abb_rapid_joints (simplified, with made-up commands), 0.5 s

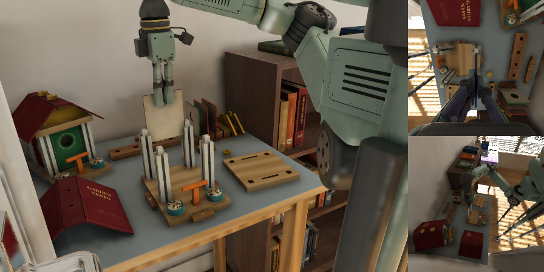R joints 34 112 -68 102 116 -106 -15, 634 163 223, 0 -1 -100, 100 0 0, 3. Torso joints 595. Base. Camera -29 385 432, 82 -40 -41, -46 -89 -4
MoveAbsJ [34.4,111.7,-68.0,101.9,116.3,-105.7,-14.6], v10, fine, tool0;
g_MoveTo 3.1;
Set_torso [594.5];
Set_base [0.0,0.0,0.0];

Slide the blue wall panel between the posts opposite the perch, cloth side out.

MoveAbsJ [36.0,105.8,-75.1,110.1,109.8,-98.2,-12.5], v200, fine, tool0;
g_MoveTo 0.4;
Set_base [0.1,-0.1,0.0];
